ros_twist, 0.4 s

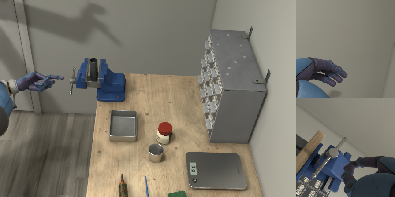R 616 212 86, 96 -29 -7, 29 94 20, 0, tips 37 92 107, 30 120 141, 5 30 69, -9 28 63. L 433 483 418, 86 3 -51, -13 -95 -28, 116, tips 15 27 139, 23 -111 142, 6 -111 142, -11 -112 137. Camera 924 -1042 1204, 6 74 -68, 100 -2 7

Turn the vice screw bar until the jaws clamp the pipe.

right_twist: {linear: {x: 0.052, y: -0.013, z: -0.011}, angular: {x: -0.02, y: -0.02, z: -0.02}}
right_gripper: {position: 0.000}
right_thumb: {thumb_x: -0.004, thumb_y: -0.003, thumb_z: 0.000}
right_index: {index_x: 0.000, index_y: 0.000, index_z: 0.000}
right_middle: {middle_x: 0.000, middle_y: 0.003, middle_z: -0.007}
right_ring: {ring_x: 0.000, ring_y: 0.000, ring_z: -0.003}
left_twist: {linear: {x: -0.001, y: 0.000, z: 0.000}, angular: {x: 0.00, y: 0.00, z: 0.00}}
left_gripper: {position: 0.116}
left_thumb: {thumb_x: 0.000, thumb_y: 0.000, thumb_z: 0.000}
left_index: {index_x: 0.000, index_y: 0.000, index_z: 0.000}
left_middle: {middle_x: 0.000, middle_y: 0.000, middle_z: 0.000}
left_ring: {ring_x: 0.000, ring_y: 0.000, ring_z: 0.000}
